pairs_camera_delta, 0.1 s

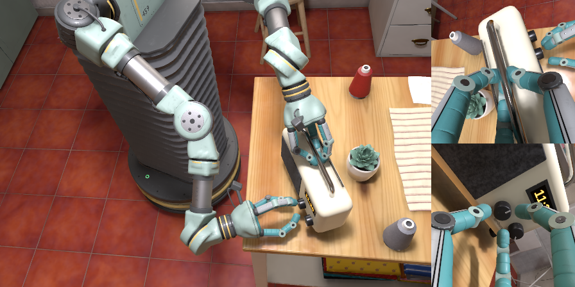R 186 157 929, 96 -29 2, 15 44 -88, 34, tips 0 -25 146, 22 13 146, -22 12 146. L 236 34 859, 36 90 23, -92 39 -7, 0, tips 0 11 145, 4 -5 145, -4 1 144. Camera 965, -12 -52 -84

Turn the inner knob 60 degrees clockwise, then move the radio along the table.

R: position x=+1 y=-1 z=+0 rotation rx=-0.1 ry=+0.0 rz=+0.0 grip=+1 thumb thumb_x=+0 thumb_y=+0 thumb_z=+0 index index_x=+0 index_y=+0 index_z=+0 middle middle_x=+0 middle_y=+0 middle_z=+0 | L: position x=-1 y=-2 z=-2 rotation rx=-0.1 ry=+0.0 rz=+0.0 grip=+22 thumb thumb_x=+0 thumb_y=-21 thumb_z=-13 index index_x=-25 index_y=+16 index_z=-22 middle middle_x=+25 middle_y=+11 middle_z=-20
